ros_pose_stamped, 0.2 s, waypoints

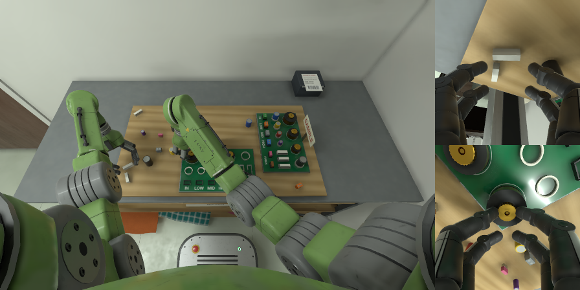R 467 120 61, 3 5 -100, -85 53 0, 20, tips 18 -18 147, 18 18 146, -18 14 146, -18 -15 146. L 407 350 57, -37 -24 -90, 54 -84 0, 52, tips 18 34 146, 18 -34 147, -18 -34 147, -18 34 147. Base. Head 0 60. Camera 100 2 744, 50 0 -87, 0 -100 0
right_pose: {position: {x: 0.4665, y: 0.1196, z: 0.0610}, orientation: {x: -0.484, y: 0.875, z: 0.015, w: 0.027}}
right_gripper: {position: 0.0201}
right_thumb: {thumb_x: 0.0184, thumb_y: -0.0179, thumb_z: 0.1466}
right_index: {index_x: 0.0184, index_y: 0.0182, index_z: 0.1464}
right_middle: {middle_x: -0.0184, middle_y: 0.0136, middle_z: 0.1457}
right_ring: {ring_x: -0.0184, ring_y: -0.0149, ring_z: 0.1456}
left_pose: {position: {x: 0.4075, y: 0.3498, z: 0.0566}, orientation: {x: 0.935, y: 0.274, z: -0.215, w: 0.065}}
left_gripper: {position: 0.0517}
left_thumb: {thumb_x: 0.0182, thumb_y: 0.0338, thumb_z: 0.1463}
left_index: {index_x: 0.0184, index_y: -0.0339, index_z: 0.1465}
left_middle: {middle_x: -0.0184, middle_y: -0.0340, middle_z: 0.1466}
left_ring: {ring_x: -0.0184, ring_y: 0.0337, ring_z: 0.1468}
base: {forward: 0.0000, left: 0.0000, turn_left: 0.000}
head: {pan: 0.002, tilt: 1.049}

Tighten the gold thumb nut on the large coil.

right_pose: {position: {x: 0.4715, y: 0.1136, z: 0.0602}, orientation: {x: -0.258, y: 0.966, z: 0.006, w: 0.033}}
right_gripper: {position: 0.0039}
right_thumb: {thumb_x: 0.0180, thumb_y: -0.0135, thumb_z: 0.1454}
right_index: {index_x: 0.0174, index_y: 0.0122, index_z: 0.1449}
right_middle: {middle_x: -0.0184, middle_y: 0.0111, middle_z: 0.1447}
right_ring: {ring_x: -0.0184, ring_y: -0.0123, ring_z: 0.1451}
left_pose: {position: {x: 0.4081, y: 0.3498, z: 0.0567}, orientation: {x: 0.936, y: 0.270, z: -0.214, w: 0.067}}
left_gripper: {position: 0.0513}
left_thumb: {thumb_x: 0.0182, thumb_y: 0.0350, thumb_z: 0.1464}
left_index: {index_x: 0.0184, index_y: -0.0336, index_z: 0.1465}
left_middle: {middle_x: -0.0184, middle_y: -0.0338, middle_z: 0.1466}
left_ring: {ring_x: -0.0184, ring_y: 0.0352, ring_z: 0.1467}
base: {forward: -0.0005, left: -0.0005, turn_left: 0.000}
